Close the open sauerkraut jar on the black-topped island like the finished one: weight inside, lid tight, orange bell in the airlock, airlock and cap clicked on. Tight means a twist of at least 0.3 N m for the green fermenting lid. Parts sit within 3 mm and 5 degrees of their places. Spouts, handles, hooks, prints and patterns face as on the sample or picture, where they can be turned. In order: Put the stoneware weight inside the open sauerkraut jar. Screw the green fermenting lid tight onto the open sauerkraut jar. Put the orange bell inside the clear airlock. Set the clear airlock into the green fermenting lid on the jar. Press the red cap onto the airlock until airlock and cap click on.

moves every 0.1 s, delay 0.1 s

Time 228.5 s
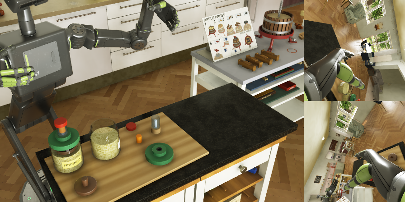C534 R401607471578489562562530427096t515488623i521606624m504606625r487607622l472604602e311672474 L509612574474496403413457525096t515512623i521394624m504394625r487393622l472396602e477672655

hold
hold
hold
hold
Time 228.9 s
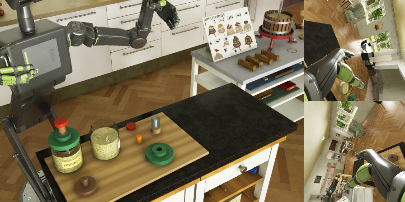C534 R401607471578489562562530427096t515488623i521606624m504606625r487607622l472604602e311670475 L509611573474496403413457525096t515512623i521394624m504394625r487393622l472396602e477670656

B500501500
B504508500
R499499501 B512521500
B520535500
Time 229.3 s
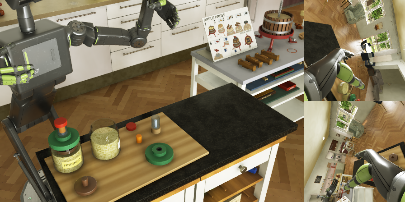C534 R401606472578489562562530427096t515488623i521606624m504606625r487607622l472604602e312670475 L510611574474496403413458525096t515512623i521394624m504394625r487393622l472396602e478670656

B524543500
B525545500
B523541500
B517531500
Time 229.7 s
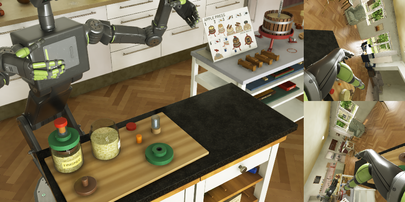C534 R425606479578490562562530427096t515488623i521606624m504606625r487607622l472604602e331670480 L534612581475495403413457525096t515512623i521394624m504394625r487393622l472396602e497670662

B509516500
hold
hold
hold
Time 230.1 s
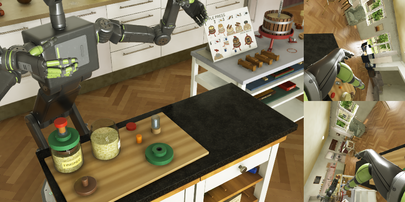C534 R429606480578489562562530427096t515488623i521606624m504606625r487607622l472604602e339671483 L537611582474496403413458525096t515512623i521394624m504394625r487393622l472396602e506670664

hold
hold
hold
hold
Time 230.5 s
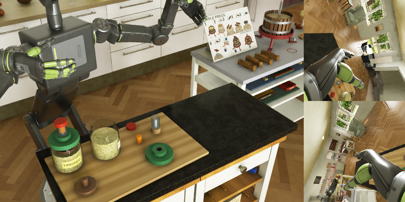C534 R430607480578489562562530427096t515488623i521606624m504606625r487607622l472604602e340670483 L539612582474496403413457525096t515512623i521394624m504394625r487393622l472396602e506670664

hold
hold
hold
Rm500498500
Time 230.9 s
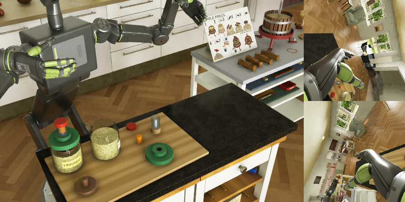C534 R429606480578489562562530427096t515488623i521606624m504606625r487607622l472604602e340670483 L538611582474496403413457525096t515512623i521394624m504394625r487393622l472396602e506670664

Ri498500500m500481499r500489501l500498501
Ri496500500m500456485r500458494l502476507
Ri495500500m502445462r502437467l506446496
Rm502460457r503450448l507440468
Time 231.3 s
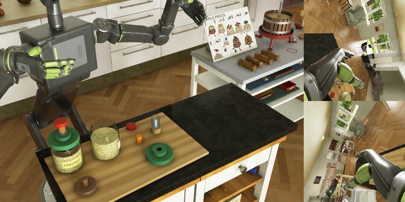C534 R430607480578489562562530427085t515488623i518605624m504571617r487576620l473588608e340670483 L538611582474496403413457525096t515512623i521394624m504394625r487393622l472396602e506670664

Ri498500500m502483470l505463455
Rl501489465
Rm500499494l500500486
Rt500501500i500499500m500500495r500501495l500501494
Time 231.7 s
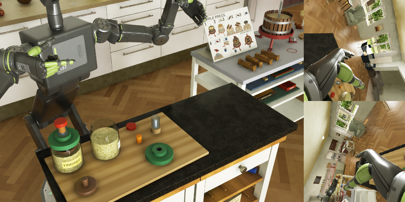C534 R430606480578489562562530427072t515488623i515605624m506543579r490539571l478538564e340670483 L538611582474496403413457525096t515512623i521394624m504394625r487393622l472396602e506670664

R499502499499500501500t500512501i500489501
R500507497497500502500t500515501i500487501
R501515493495499504500t500515501i500485501
R502522489493499506500t500513500i500486500
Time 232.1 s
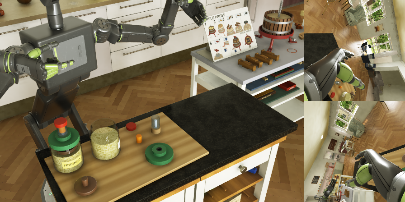C534 R430609479578493562561529426053t515501624i515593625m506543574r490540566l479539560e339671483 L538611582474496403413457525096t515512623i521394624m504394625r487393622l472396602e506670664

R503528486490499508500t500514500i500487500
R504534483488498510500t500513500i500488500
R505538482487498511500t500506500i500495500r500500499l500500499
R505538482486498510500t501518497i501482497m500500497r500500497l500500498
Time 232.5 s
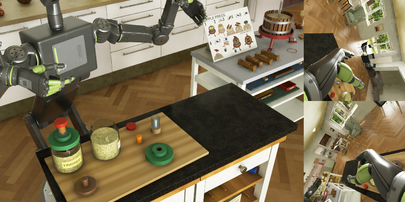C534 R432623472576513564560526424029t515516624i515577625m506543574r490540566l479539560e339672484 L538611582474496403413457525096t515512623i521394624m504394625r487393622l472396602e506670664

R505538482486499511500t500502500i500498500m501500500r499500500l501500500
R505537482487499511500t500505499i500493499m500500501r500500501
R505536483487498511500t499494501i499507501l500500501
R505537483486498511500
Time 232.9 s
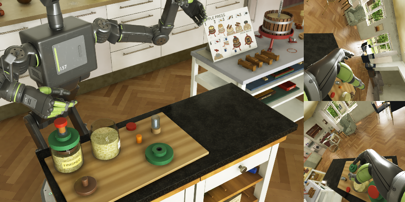C534 R434641464570537561558520421018t515524624i516569625m506543574r490540566l479539559e339673484 L538611582474496403413457525096t515512623i521394624m504394625r487393622l472396602e506670664

R505537483486499511500
R505538483486499511500
R506537484486498511500
R506538483487498511500
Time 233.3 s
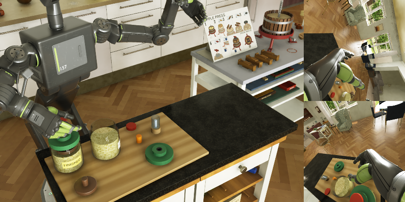C534 R436661455559563551558512419024t515520624i515574625m506543574r490540566l478539560e342674484 L538611582474496403413457525096t515512623i521394624m504394625r487393622l472396602e506670664

R506538483487499511500
R506539483486499511500
R506540485486499511500
R505540486486499511500
